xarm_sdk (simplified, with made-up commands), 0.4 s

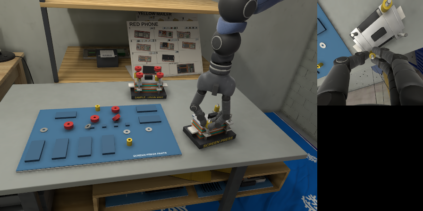R 548 -227 98, 0 0 -100, -79 -61 0, 3, tips 0 -12 176, 15 14 178, -15 13 177. Base. Camera 170 296 522, 66 -54 -52, -60 -80 7
arm.set_servo_cartesian([548.0, -226.8, 97.8, -179.8, -0.2, -52.6])
arm.set_gripper_position(18)
arm.move_thumb(0.0, -12.1, 176.3)
arm.move_index(15.2, 13.9, 177.6)
arm.move_middle(-15.2, 13.2, 177.3)
base.move(0.0, 0.0, 0.0)

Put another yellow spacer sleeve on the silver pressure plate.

arm.set_servo_cartesian([547.8, -227.2, 101.6, -179.8, -0.2, -52.6])
arm.set_gripper_position(64)
arm.move_thumb(0.0, -16.7, 176.4)
arm.move_index(15.2, 18.3, 177.4)
arm.move_middle(-15.2, 18.4, 177.1)
